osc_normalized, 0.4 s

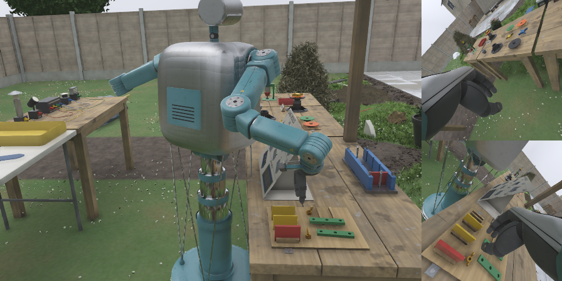R -175 -502 138, 1 0 -100, 83 56 1, 24, tips 15 28 124, 21 66 125, 4 66 125. L 302 479 268, -1 1 -100, -100 0 1, 24, tips 15 -27 124, 21 -66 125, 4 -66 125. Base. Camera -1071 -901 655, 72 61 -32, 63 -77 -4

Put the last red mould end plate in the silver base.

[-0.301, 0.054, -0.236, 0.000, 0.000, 0.000, 0.51, 0.000, 0.000, 0.000, 0.000, 0.000, 0.000, 0.000, 0.000, 0.000, 0.000, 0.000, 0.000, 0.000, 0.000, 0.000, 0.49, 0.000, 0.000, 0.000, 0.000, 0.000, 0.000, 0.000, 0.000, 0.000, 0.000, 0.000, 0.000]
